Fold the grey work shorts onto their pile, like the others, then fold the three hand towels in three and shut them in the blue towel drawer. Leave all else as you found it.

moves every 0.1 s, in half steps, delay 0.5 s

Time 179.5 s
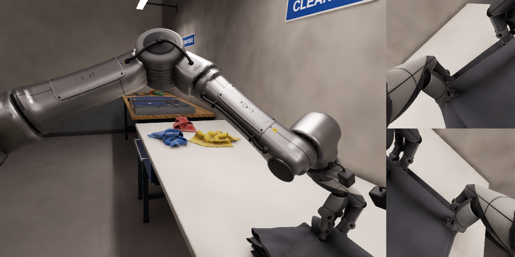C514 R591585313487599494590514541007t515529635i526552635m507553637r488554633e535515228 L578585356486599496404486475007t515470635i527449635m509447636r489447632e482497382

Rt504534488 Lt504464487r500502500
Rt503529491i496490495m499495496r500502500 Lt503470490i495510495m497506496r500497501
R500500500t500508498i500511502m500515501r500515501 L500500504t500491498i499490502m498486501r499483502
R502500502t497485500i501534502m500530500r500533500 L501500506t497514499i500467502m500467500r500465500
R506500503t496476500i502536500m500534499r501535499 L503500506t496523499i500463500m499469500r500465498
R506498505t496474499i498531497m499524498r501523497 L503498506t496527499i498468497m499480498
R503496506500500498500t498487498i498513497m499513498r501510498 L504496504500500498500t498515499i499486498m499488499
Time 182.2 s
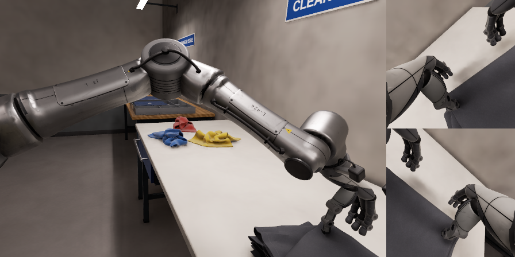C514 R600584317491600496591510541070t512507634i525594635m507594635r489595631e536518235 L587584361491600497404491475070t512492634i525406635m507406635r489406631e485502381

R506494503502500498500 L506496503
R504494502502500498500 L506494503500500498500
R504496500500500498500
L500496500500500498500
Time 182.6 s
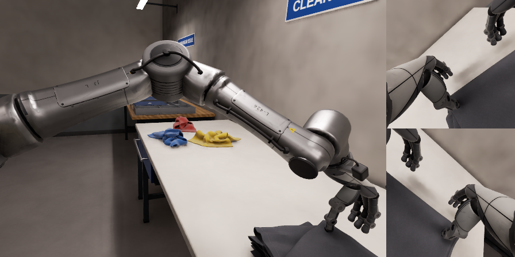C514 R602583318492600496591509541070t512507634i525594635m507594635r489595631e536519236 L589583362492600498404491475070t512492634i525406635m507406635r489406631e486503380

R500492500500500498500 L498492502
R498484498 L496484502500500498500
R496470496500500498500 L492470501e496488496
R493454493500500496500 L488456501500500496500e492476497
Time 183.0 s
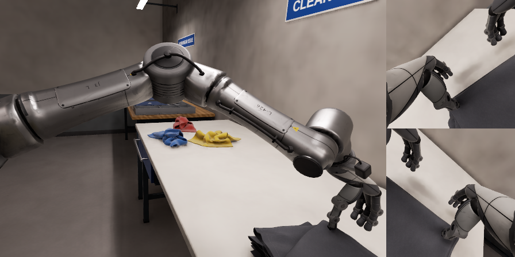C514 R604583319493600497591508541070t512507634i525594635m507594635r489595631e536519237 L591583363492600498404492475070t512492634i525406635m507406635r489406631e486504380

R489440489502500496500 L484440503
R485436485502500496500 L479436506502500496500
R484436480502500496500 L477436506502500496500
R480440476 L475440508500498496500
